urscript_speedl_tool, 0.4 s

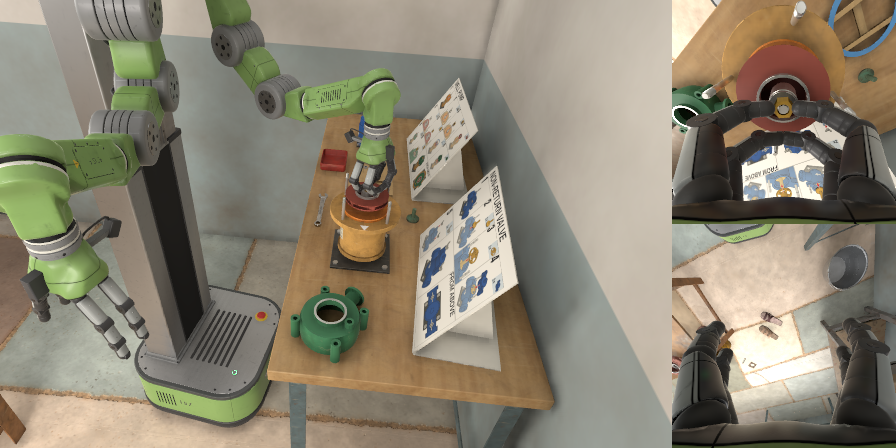R -328 532 419, 0 100 0, 92 0 -39, 126, tips 18 -74 147, 18 74 147, -18 74 147, -18 -74 147. L 124 622 923, 5 100 -4, 68 0 74, 16, tips 20 15 130, 18 -17 130, -18 -5 129, -18 5 129. Base. Camera 836, 3 62 78, 100 -5 0

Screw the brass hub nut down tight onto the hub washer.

speedl(in_tool([0.000, 0.000, 0.000, 0.00, 0.00, 0.00]), a=5) # right
rq_move(0) # right
set_thumb([0.000, 0.000, 0.000]) # right
set_index([0.000, 0.000, 0.000]) # right
set_middle([0.000, 0.000, 0.000]) # right
set_ring([0.000, 0.000, 0.000]) # right
speedl(in_tool([0.015, -0.034, -0.001, 0.14, 0.00, 2.18]), a=5) # left
rq_move(253) # left
set_thumb([0.000, 0.000, 0.000]) # left
set_index([0.000, 0.003, -0.003]) # left
set_middle([0.000, 0.000, 0.000]) # left
set_ring([0.000, 0.000, 0.000]) # left
set_base([0.000, 0.000, 0.000])
